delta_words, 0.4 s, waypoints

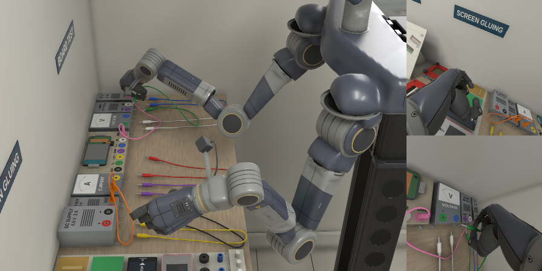R -218 888 1577, 16 92 35, -83 -6 55, 0, tips 17 35 106, 19 56 108, 7 45 63, -10 42 56, -22 42 51. L -114 756 871, -52 59 62, 76 0 65, 14, tips 17 -27 106, 17 -68 108, 6 -44 74, -10 -40 66, -21 -39 60. Base. Camera 999, 0 55 84, 100 -1 0

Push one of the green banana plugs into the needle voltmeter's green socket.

R left 16 up 6 near 22 tipaway 17 ccw 17 tipright 5 close 1t501507497i501494497m500500500r500500500l501499500 L right 0 open 1t499500500i500500500m500500500r500500500l500500500 B500500500
